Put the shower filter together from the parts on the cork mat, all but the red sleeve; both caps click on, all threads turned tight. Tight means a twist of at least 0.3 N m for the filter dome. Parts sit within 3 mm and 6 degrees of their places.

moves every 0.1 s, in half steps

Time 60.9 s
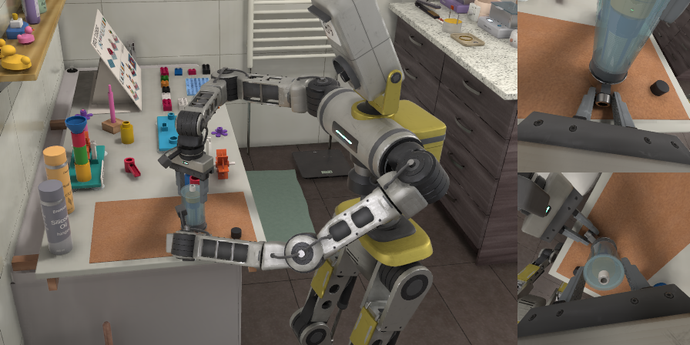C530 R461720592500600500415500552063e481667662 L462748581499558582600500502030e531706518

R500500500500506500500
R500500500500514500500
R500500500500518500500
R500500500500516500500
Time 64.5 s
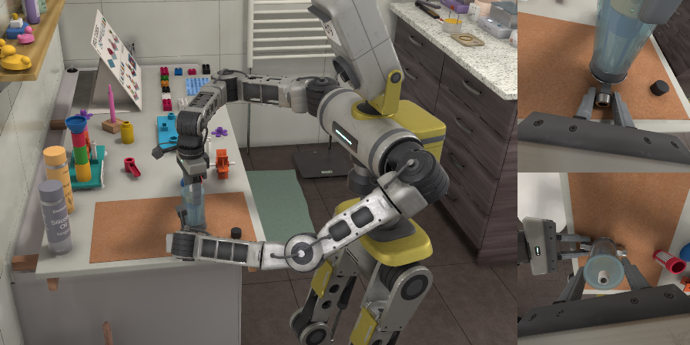C530 R461720593500600500461500592063e481668662 L462748581499558582600500501030e531706518

R502500499500512500500
hold
hold
R502500499500508500500
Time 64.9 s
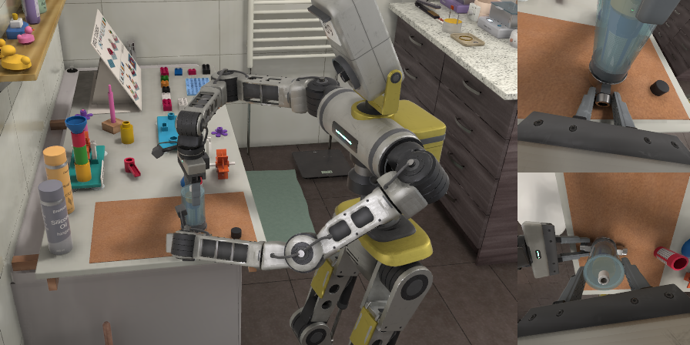C530 R461720593500600500465500594063e481668662 L462748581499558582600500501030e531706518

R500500500500516500500
R500500500500512500500
hold
hold
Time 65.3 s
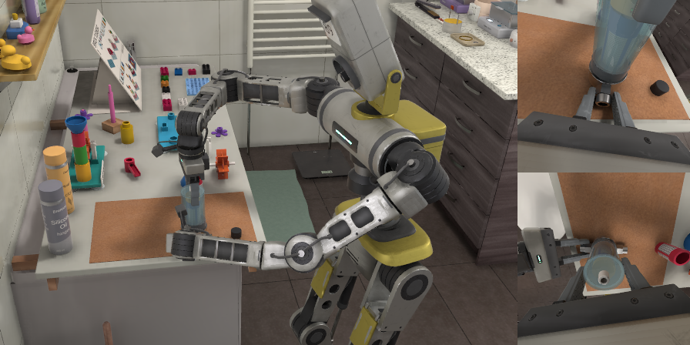C530 R461720593500600500472500596063e481669662 L462748581499558582600500501030e531706518

R502500499500510500500
R502500499500516500500
R502500499500512500500
hold
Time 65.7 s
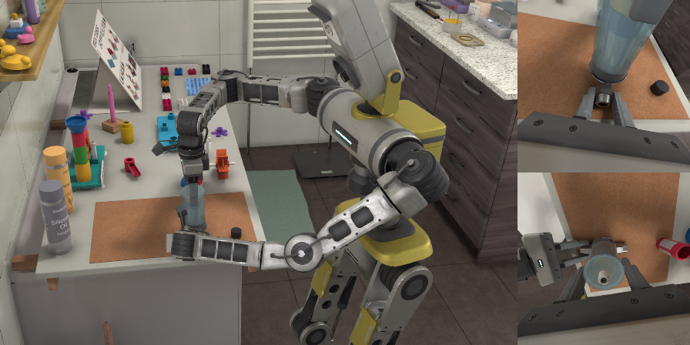C530 R461720593500600500480500598063e481669662 L462748581499558582600500501030e531706518

hold
R502500499500508500500
R502500499500516500500
R500500500500512500500
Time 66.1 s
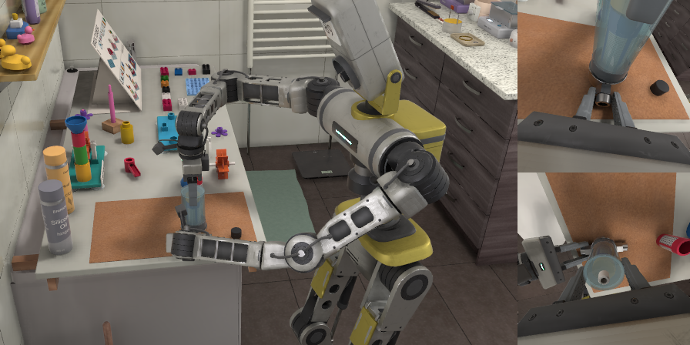C530 R461720593500600500486500599063e481669662 L462748581499558582600500501030e531706518

hold
hold
R502498499500510500500
R502498499500520500500
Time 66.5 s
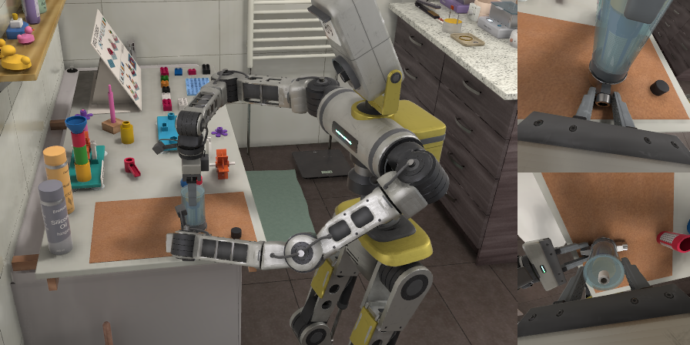C530 R461720593500600500491500600063e481669662 L462748581499558582600500501030e531706518

R502498499500522500500
R499498498500520500500e499494498
hold
R500498500500506500500
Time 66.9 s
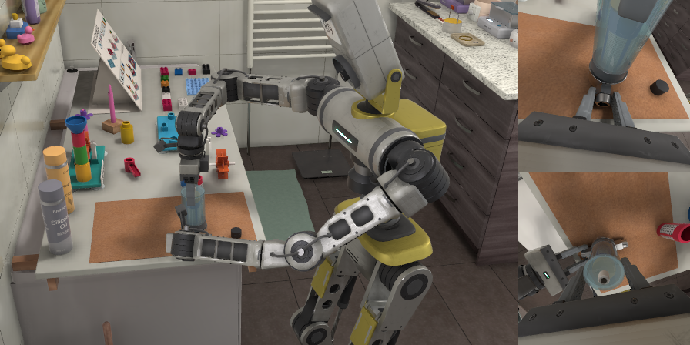C530 R461720593500600500502500600063e481668662 L462748581499558582600500501030e531705519

hold
hold
R499498498500508500500
R499498498500516500500
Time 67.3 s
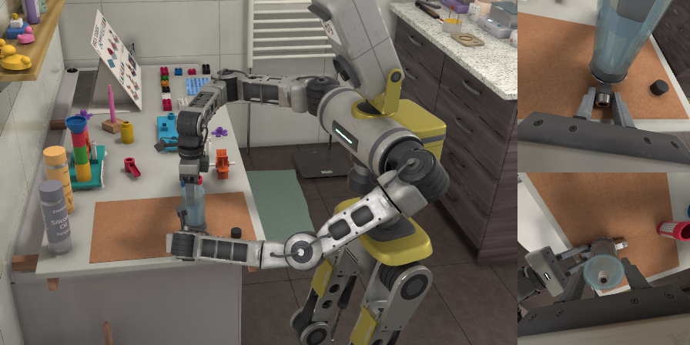C530 R461720593500600500506500600063e481668662 L462748581499558582600500501030e531705519

R500498500500520500500
R500498500500520500500
R500498500500514500500
hold
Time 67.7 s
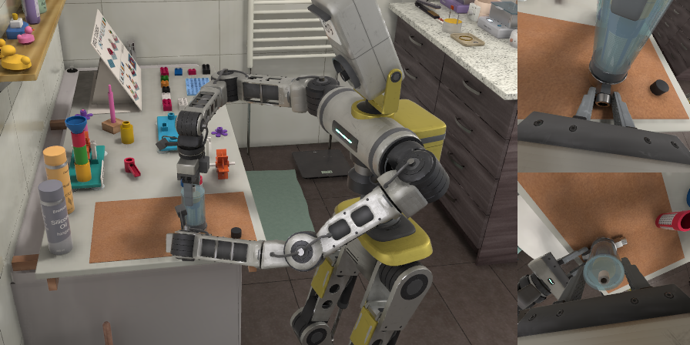C530 R461720593500600500516500599063e481668662 L462748581499558582600500501030e531705519

hold
R499498498500510500500
R499498498500518500500
R499498498500520500500
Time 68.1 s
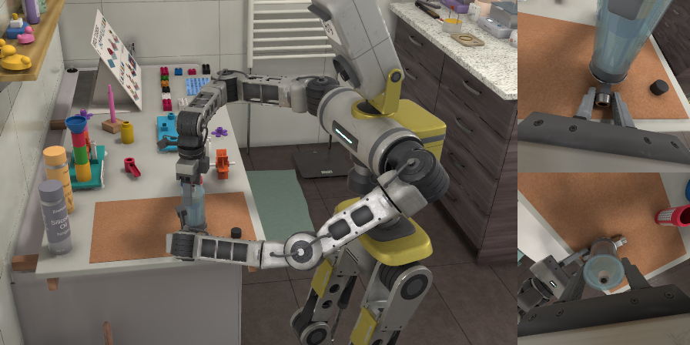C530 R461720592500600500522500598063e481669662 L462748581500558582600500500030e531705519

R500498500500520500500
R498498501500518500500
hold
R496500500
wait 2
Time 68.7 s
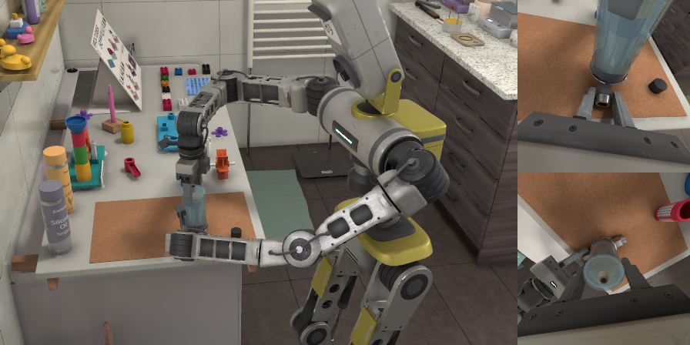C530 R462720592501600500525500597063e481669662 L462748581501558582600500498030e530704519

L500500500500500500500
hold
hold
hold
R496500500499510503526 L501500502500496500524
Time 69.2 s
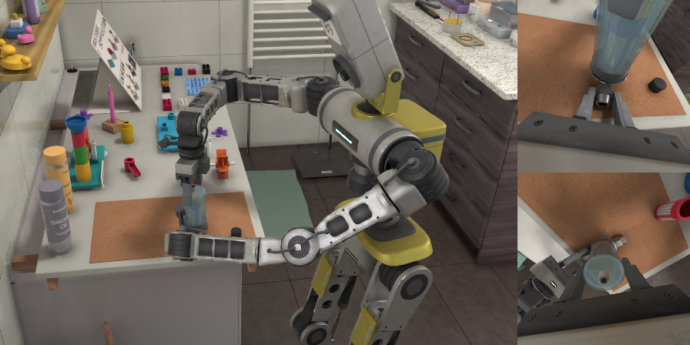C530 R462720592501600500527500596063e481669662 L462748581503558581600500497030e530703520

hold
R498500501
hold
R501492502 L497496492501496502500
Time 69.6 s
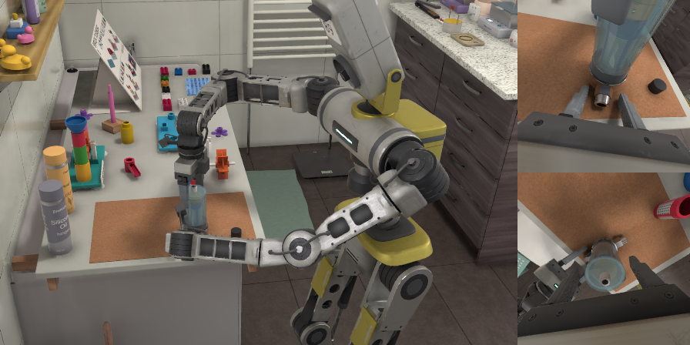C530 R461720592500600500531501595089e481669662 L462748581502558581600499498054e530704519

R501472502500498500500 L500480478501494502500
R506460501498490504496 L510460463
R518468503493470512500 L528442447500498500503
R530488507492454517495 L547432439500498500504
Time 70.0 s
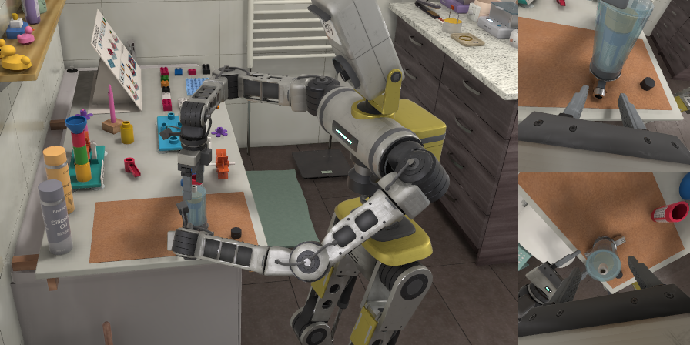C530 R463713593496600497520504598085e482666664 L465740573499558582600500502057e535707509

R533514507490446521500 L561430440500500500500
R534534505490444521495 L565430442500502500503
R534540505489444519500 L563432443
R537538505487446520495 L566432444
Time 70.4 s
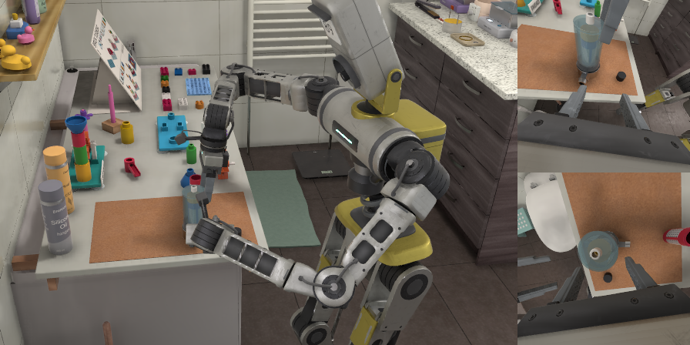C530 R470719594484598485477512597075e488669674 L478725560498558581600501502061e546709492

R537538505488446522500 L566430444e545496448
R538538504490446521496 L559436448502502499503
R538538504489446519500 L545452459
R538540504489444519495 L529468474
